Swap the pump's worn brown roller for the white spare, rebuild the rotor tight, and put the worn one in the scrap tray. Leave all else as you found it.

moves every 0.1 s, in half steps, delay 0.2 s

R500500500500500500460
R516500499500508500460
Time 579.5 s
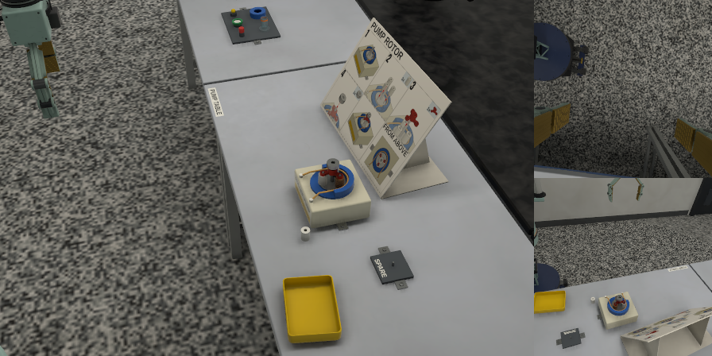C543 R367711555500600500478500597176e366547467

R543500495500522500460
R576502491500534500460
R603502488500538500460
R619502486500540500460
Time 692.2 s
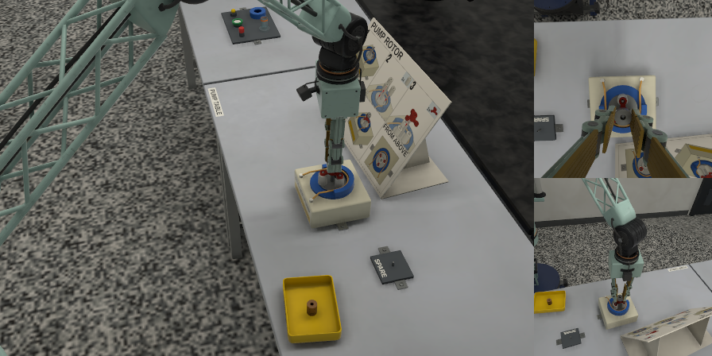C543 R529749534500600500509500600029e464592467

R500500500500584500500
R500500500500584500500
R500500500500584500500
R500500500500584500500
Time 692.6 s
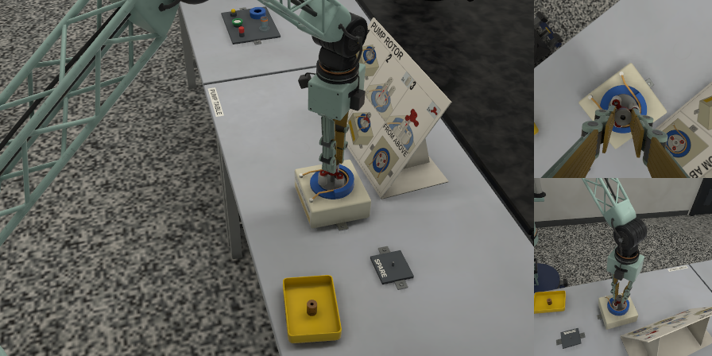C543 R529749534500600500559500581029e464592467

R500500500501584502500
R500500500500582500500
R500500500500580500500
R500500500500552500500
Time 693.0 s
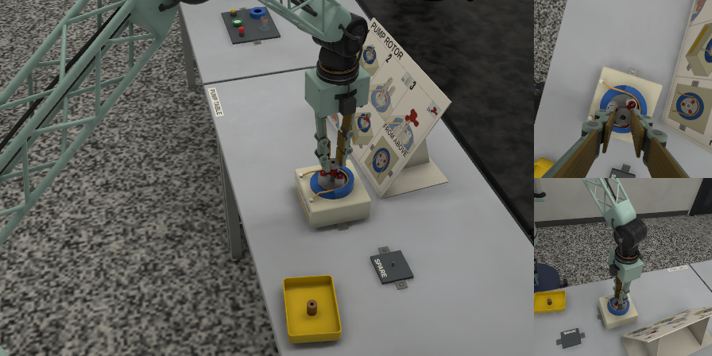C543 R529749534500600500597500525029e464592467

R500500500501520502500
hold
R500500500500500500500
hold
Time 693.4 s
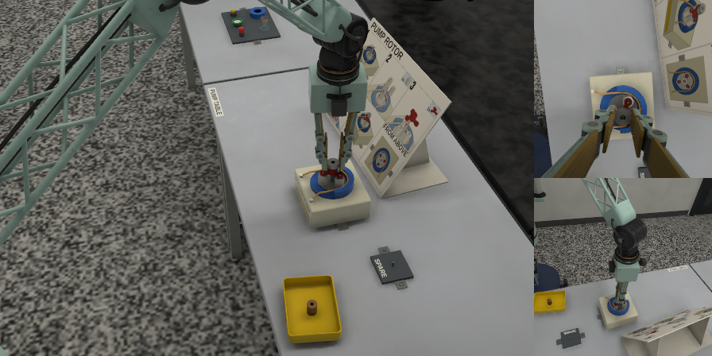C543 R529749534500600500600500502029e464592467

R500500500500500500512
hold
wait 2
R500500500500496500500
R500500500500470500500
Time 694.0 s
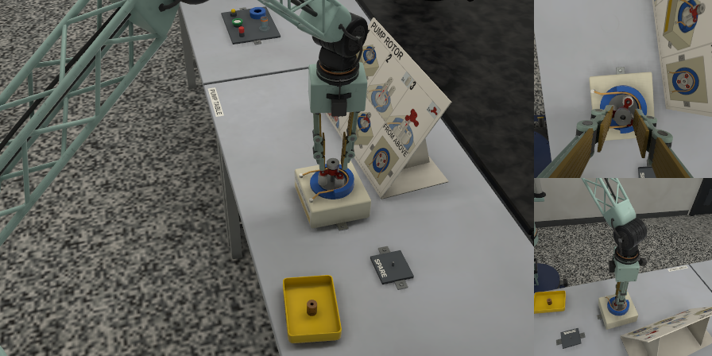C543 R529749534500600500600500501041e464592467

R500500500500438500500
R500500500500420500500
R500500500500416500500
R500500500500416500500
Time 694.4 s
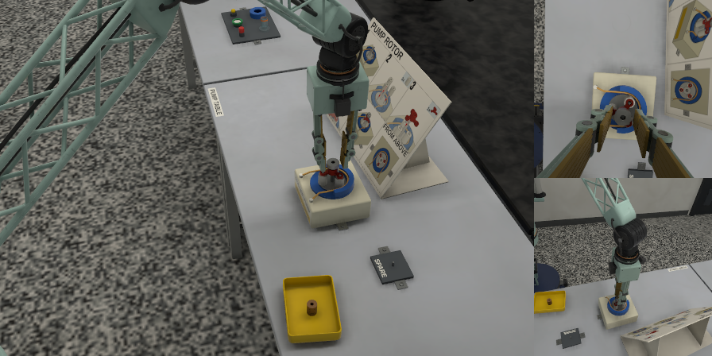C543 R529749534500600500595500531041e464592467

R500500500500416500500
R500500500500416500500
R500502500500416500500
R500500500500418500500
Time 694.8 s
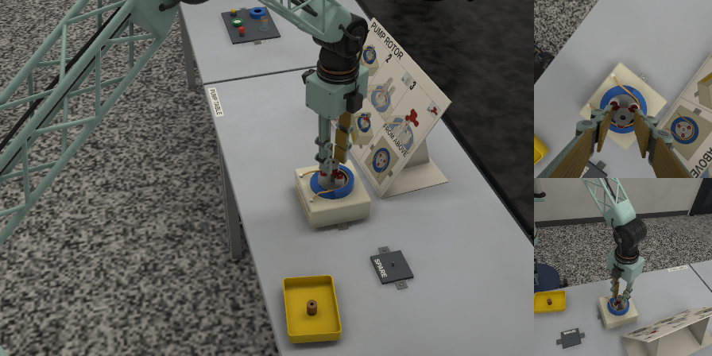C543 R529749534500600500566500576041e464592467

R500500500500418500500
R500500500500418500500
R500500500500416500500
R500500500499416498500
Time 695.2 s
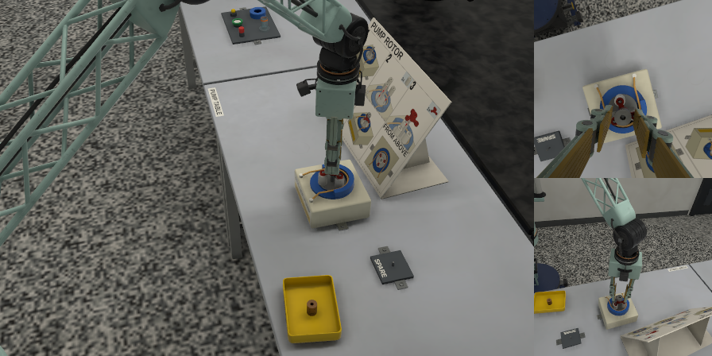C543 R529749534500600500502500600041e464592467

R500500500499418498500
R500500500500418500500
R502500499500416500500
R500500500500416500500
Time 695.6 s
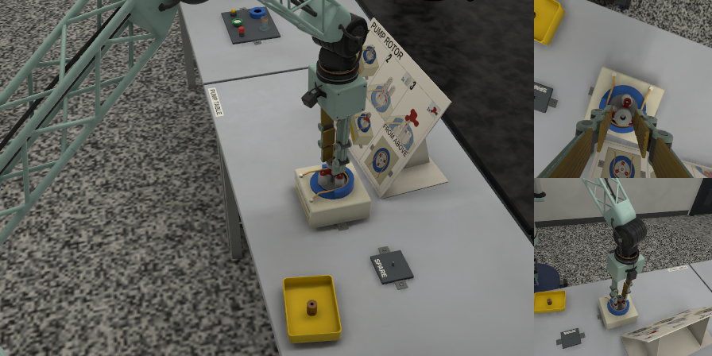C543 R529749534500600500444500583041e464592467

R498500501500416500500
R500502500500418500500
R502500499500418500500
R500500500500416500500
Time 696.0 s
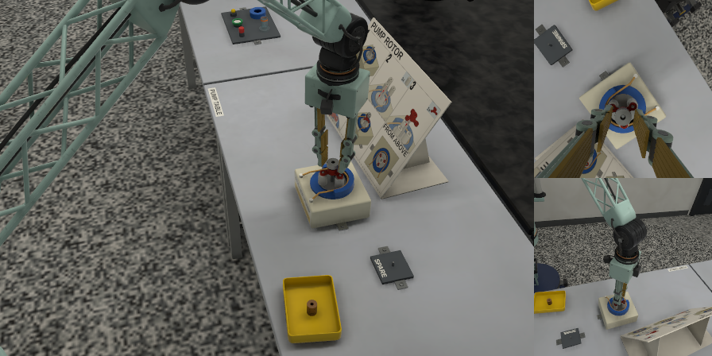C543 R529749534500600500406500535041e464592467

R500500500500416500500
R500500500500418500500
R500500500500418500500
R500500500500418500500
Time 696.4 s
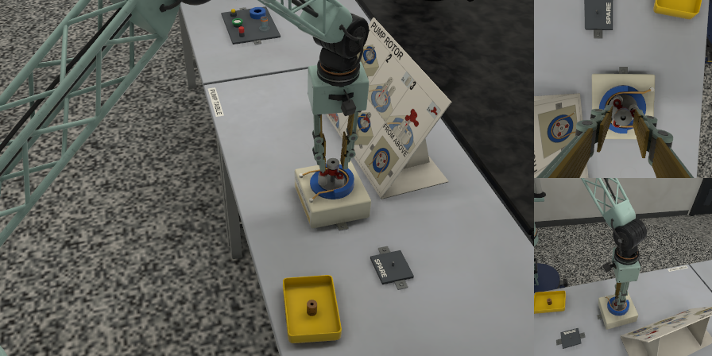C543 R530749534500600500403500475041e464593467

R500498500499416498500
R500500500499416498500
R498500501500416500500
R500500500500418500500
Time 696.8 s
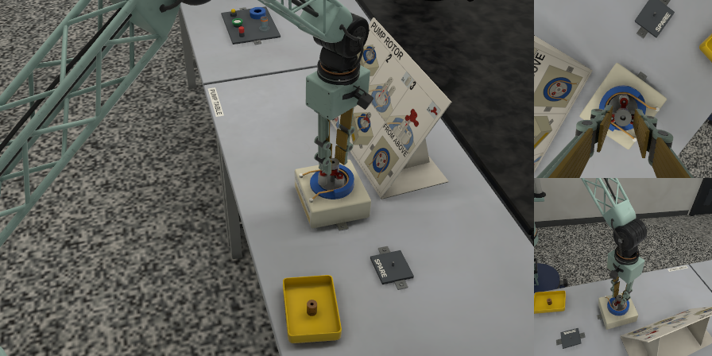C543 R530749534500600500436500424041e464593467

R502500499500418500500
R500500500500416500500
R500500500500416500500
R500500500500418500500
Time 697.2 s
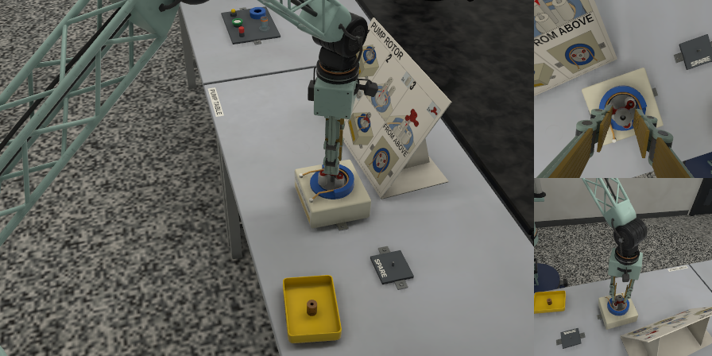C543 R529749534500600500483500401041e464593467

R500500500500426500500
R500500500500454500500
hold
R500500500
